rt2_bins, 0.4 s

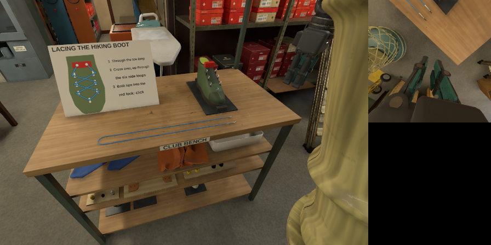R 480 -542 230, 6 3 -100, 33 -94 -1, 18. Camera 130 -30 469, 72 -28 -63, -36 -93 0

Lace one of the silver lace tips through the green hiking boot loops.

0 161 162 96 131 119 186 215
